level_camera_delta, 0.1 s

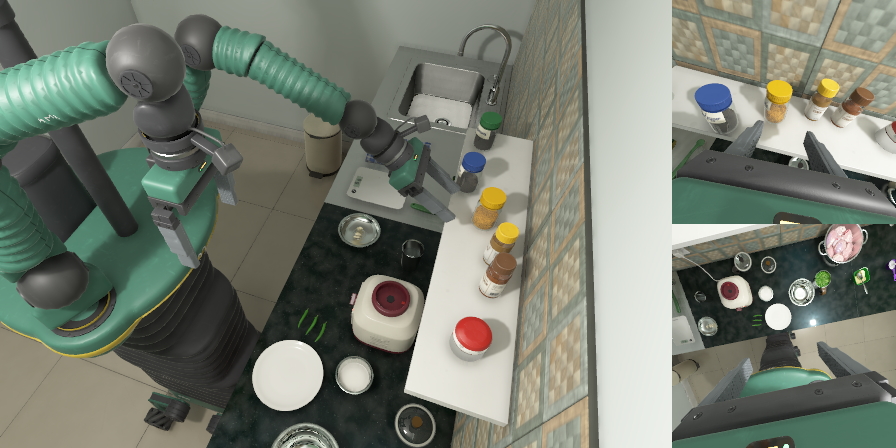R -187 492 381, 0 100 0, -30 0 -95, 110. L 234 662 577, 75 62 -23, -29 0 -96, 69. Camera 1221, 0 79 62, 100 0 0

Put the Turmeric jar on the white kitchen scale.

R501500500 L498503520501495503500
